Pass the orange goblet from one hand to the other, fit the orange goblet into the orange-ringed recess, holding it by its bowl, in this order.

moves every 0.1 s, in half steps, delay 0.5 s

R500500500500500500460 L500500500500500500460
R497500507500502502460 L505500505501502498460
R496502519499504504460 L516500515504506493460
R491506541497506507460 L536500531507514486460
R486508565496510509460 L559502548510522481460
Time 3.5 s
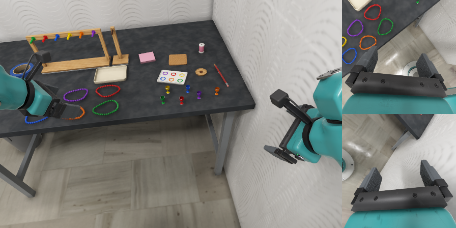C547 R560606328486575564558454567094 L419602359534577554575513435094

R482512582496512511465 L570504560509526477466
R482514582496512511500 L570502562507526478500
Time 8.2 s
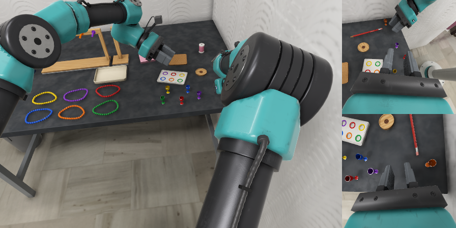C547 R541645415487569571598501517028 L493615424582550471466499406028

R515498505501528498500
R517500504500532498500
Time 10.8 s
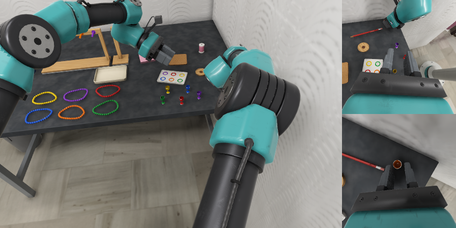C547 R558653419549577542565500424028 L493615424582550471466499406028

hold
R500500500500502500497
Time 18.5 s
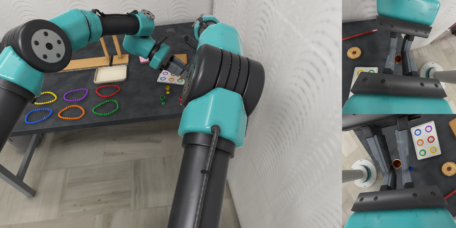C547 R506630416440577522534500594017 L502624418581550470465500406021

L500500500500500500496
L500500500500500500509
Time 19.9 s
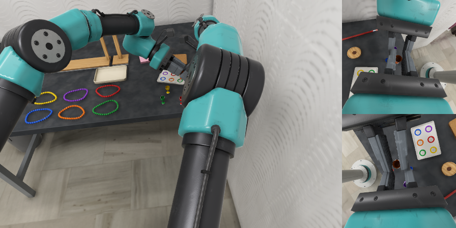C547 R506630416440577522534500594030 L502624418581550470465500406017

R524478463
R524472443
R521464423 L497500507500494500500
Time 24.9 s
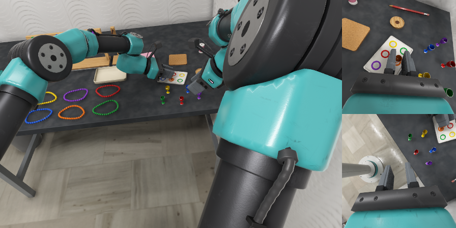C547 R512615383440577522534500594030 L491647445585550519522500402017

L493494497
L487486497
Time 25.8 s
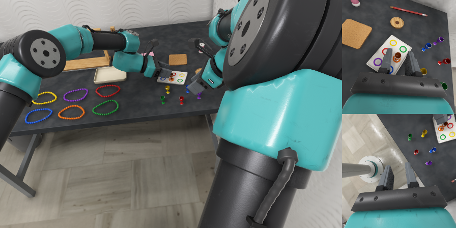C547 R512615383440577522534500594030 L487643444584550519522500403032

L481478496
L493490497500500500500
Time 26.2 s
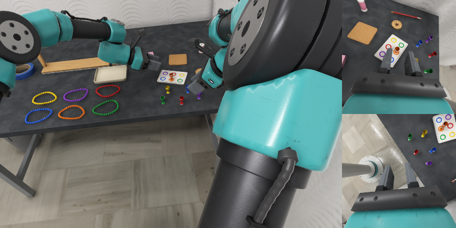C547 R512615383440577522534500594030 L477630441585550520522500403032

hold
hold
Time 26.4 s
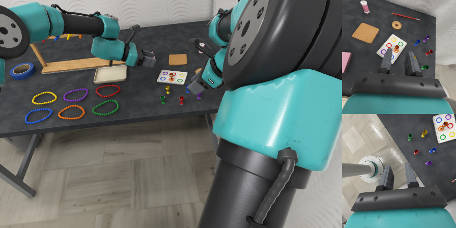C547 R512615383440577522534500594030 L474626440585550519522500403032

hold
hold
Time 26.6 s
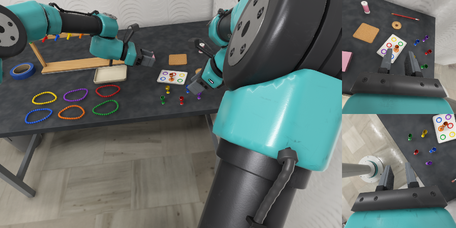C547 R512615383440577522534500594030 L473625440585550520523500403032

hold
hold
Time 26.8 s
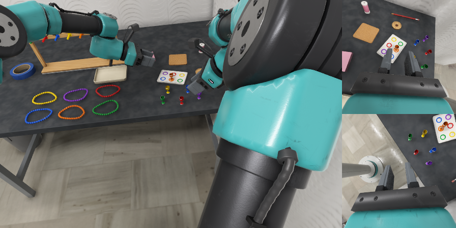C547 R512615383440577522534500594030 L473625440585550520522500403032

hold
hold
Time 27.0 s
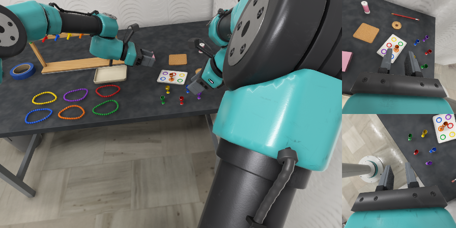C547 R512615383440577522534500594030 L473625440585550520522500403032

hold
hold
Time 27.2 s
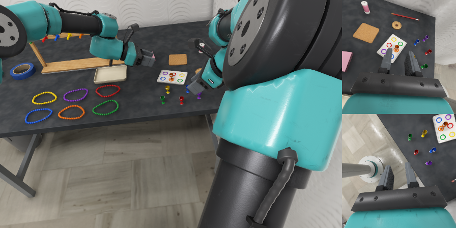C547 R512615383440577522534500594030 L473625440585550520522500403032

hold
hold
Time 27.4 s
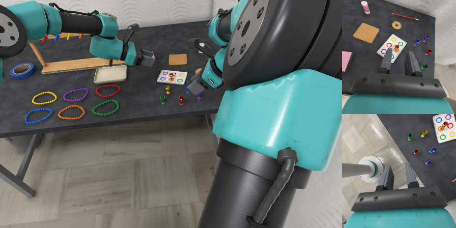C547 R512615383440577522534500594030 L473625440585550520522500403032

done
